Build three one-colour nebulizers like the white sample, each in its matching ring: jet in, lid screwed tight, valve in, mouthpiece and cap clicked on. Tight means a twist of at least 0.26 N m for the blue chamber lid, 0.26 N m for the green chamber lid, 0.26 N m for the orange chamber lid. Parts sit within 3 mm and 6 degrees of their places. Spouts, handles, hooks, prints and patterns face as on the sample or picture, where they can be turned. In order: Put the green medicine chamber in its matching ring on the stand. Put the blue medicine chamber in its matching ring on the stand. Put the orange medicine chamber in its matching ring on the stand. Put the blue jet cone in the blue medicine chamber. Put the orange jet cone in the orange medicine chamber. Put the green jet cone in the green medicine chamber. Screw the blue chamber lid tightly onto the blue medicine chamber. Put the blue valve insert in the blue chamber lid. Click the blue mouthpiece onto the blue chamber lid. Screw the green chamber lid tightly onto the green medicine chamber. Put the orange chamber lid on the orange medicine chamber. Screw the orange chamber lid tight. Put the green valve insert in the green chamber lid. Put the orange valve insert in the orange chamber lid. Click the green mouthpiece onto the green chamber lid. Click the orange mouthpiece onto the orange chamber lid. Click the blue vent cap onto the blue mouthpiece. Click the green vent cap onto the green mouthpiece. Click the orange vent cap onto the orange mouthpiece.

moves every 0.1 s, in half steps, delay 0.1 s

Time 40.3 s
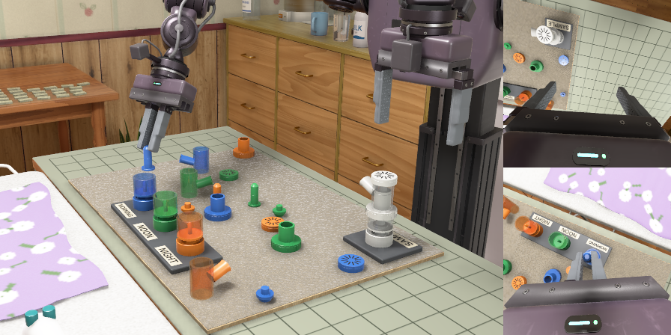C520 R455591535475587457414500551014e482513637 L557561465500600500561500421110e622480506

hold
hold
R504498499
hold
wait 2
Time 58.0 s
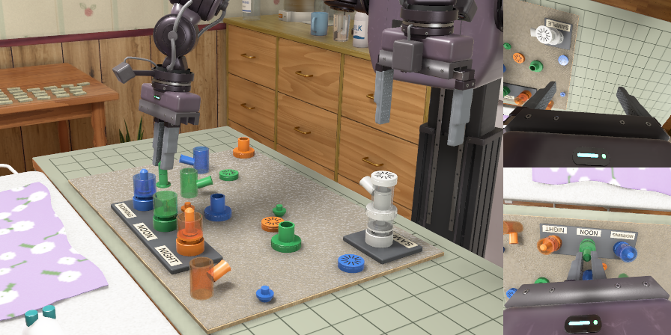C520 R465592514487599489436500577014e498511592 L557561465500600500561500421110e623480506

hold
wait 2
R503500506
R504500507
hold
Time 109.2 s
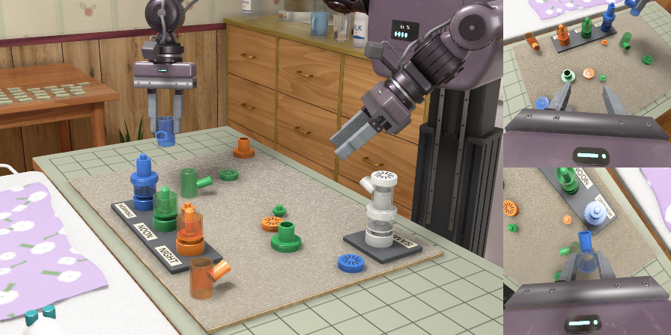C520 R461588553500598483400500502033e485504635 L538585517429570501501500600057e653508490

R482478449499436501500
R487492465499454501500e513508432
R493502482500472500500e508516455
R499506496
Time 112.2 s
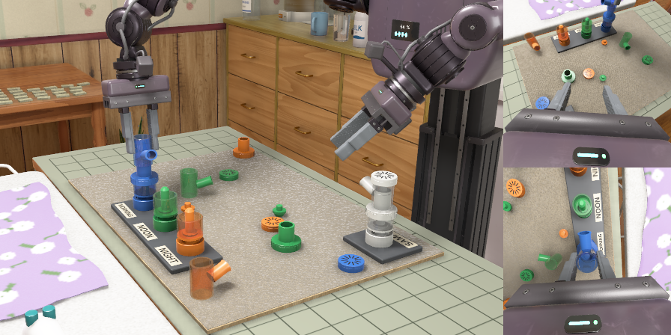C520 R453592536508598485411500453033e489507610 L538585517429570501501500600057e653508490

R503508503
R501516504
R501520504
R501528504e498526487
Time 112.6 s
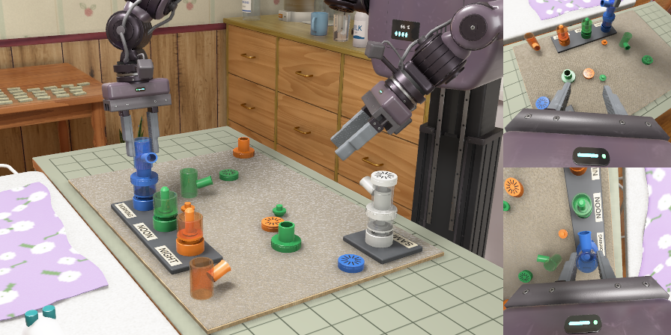C520 R453594536508598484412500453033e489508610 L538584517429570501501500600057e653508490

R500536506503500500500e498534484
R500538506
R502544507
R499546507
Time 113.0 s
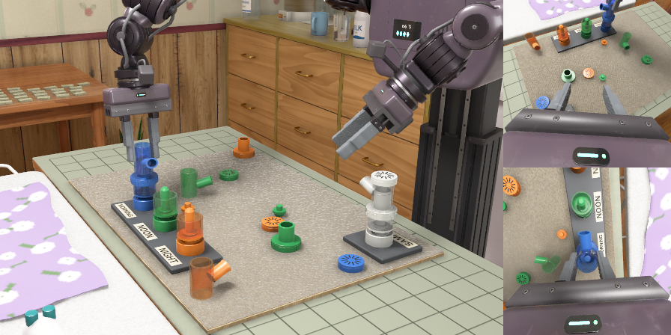C520 R454597536508598484412500453033e488511609 L538584518429570501501500600057e653508490

R499536507
R499538507
hold
hold
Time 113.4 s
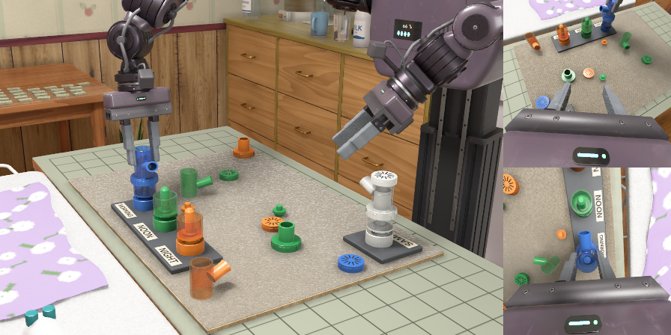C520 R453598536508598484411500453033e488512608 L539584518429570501501500600057e652508490

R500528506
R500518506
R501508504
R501500504500500500513
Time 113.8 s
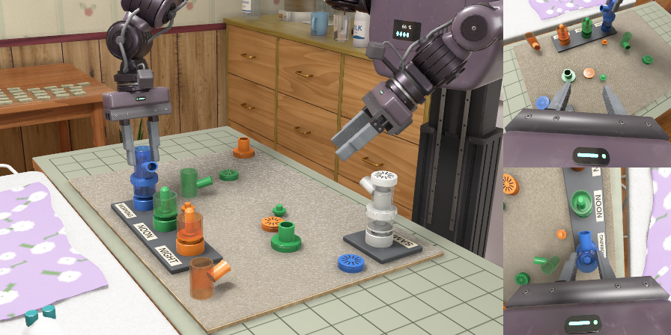C520 R453598536509598485412501453033e489512608 L538585517429570501501500600057e652508490

R501498504
R503498503499500501500
hold
hold
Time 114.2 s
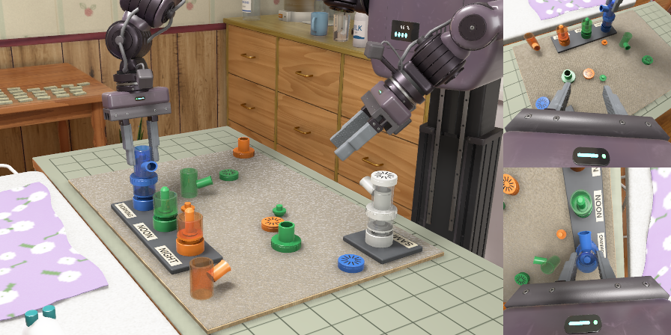C520 R453598536509598485412500453038e488512609 L538585517429570501501500600057e653508490

hold
L501496501
R501494504 L501484501
R501486504 L501472501
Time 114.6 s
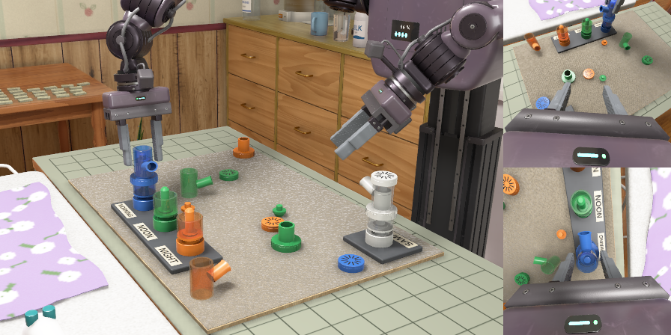C520 R453597536508598484412500453046e488511609 L538584517429570501501500600057e653508490

R503474503 L503464503
R504464501 L503464503
R504456501 L503480503
R503452503
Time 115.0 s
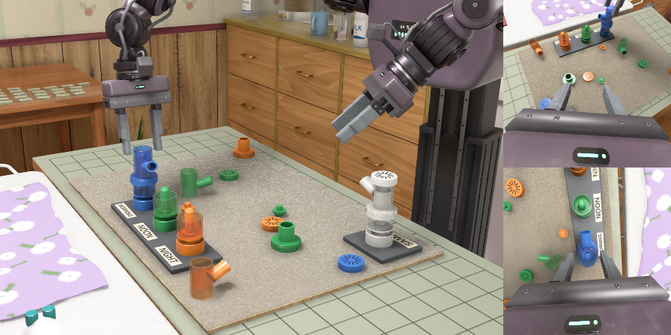C520 R453591536508598484412500453046e489509610 L538577517429570501501500600057e655506491

R501460501 L501502501
R503472503
R503486503
hold
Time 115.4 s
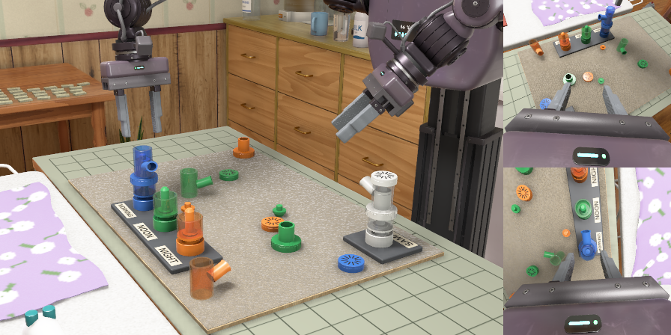C520 R453584536508598484412500453046e490505610 L538577517429570501501500600057e655506491

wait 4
L503498500
hold
hold
L501500501
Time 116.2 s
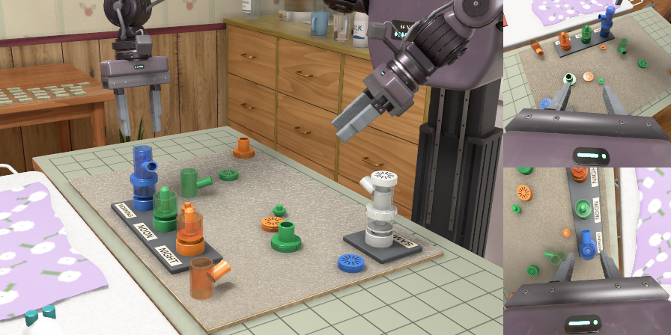C520 R453584536508598484412500453046e490505610 L538577517429570501501500600057e655506491

hold
B500500497
B500502489
B500504476
B500506463
B501507453
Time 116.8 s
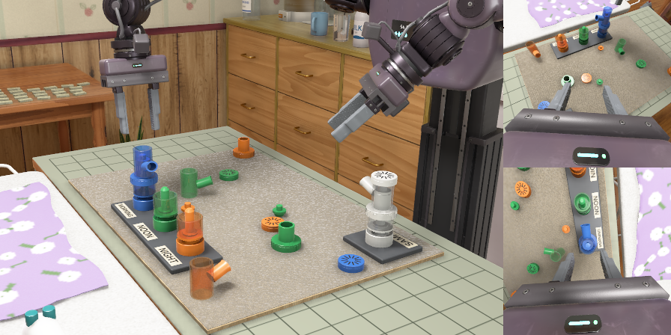C520 R451584541508598484410500456046e491505613 L535577519429570503504500600057e651506489

B501509444
B501510436
B501511430
B501511427
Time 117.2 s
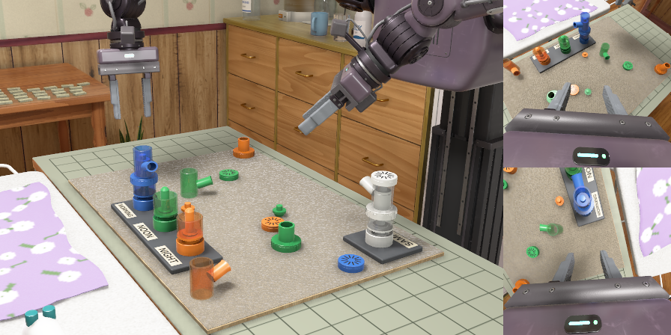C520 R444584565505598483404500472046e495505630 L523577530430570515521500598057e633506481

B501511425
B501511425
B501511428
B501510433
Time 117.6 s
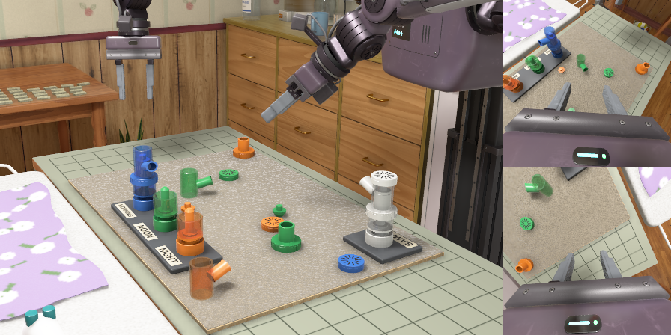C520 R441584601501598482400500495046e505505652 L510577548436570530543500590057e605506476

B501509440
B501508449
B501507459
B500505470
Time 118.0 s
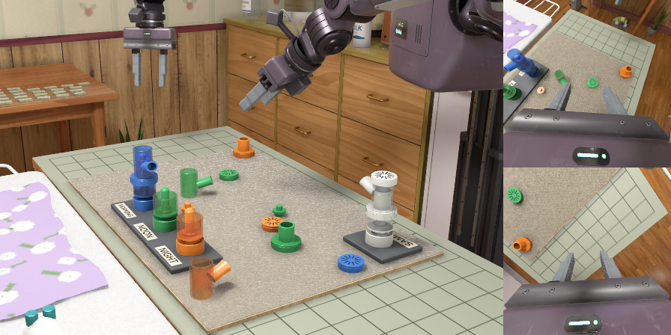C520 R444584629498598482401500513046e517505668 L502577565443570542559500581057e582506476

B500502483
hold
hold
hold
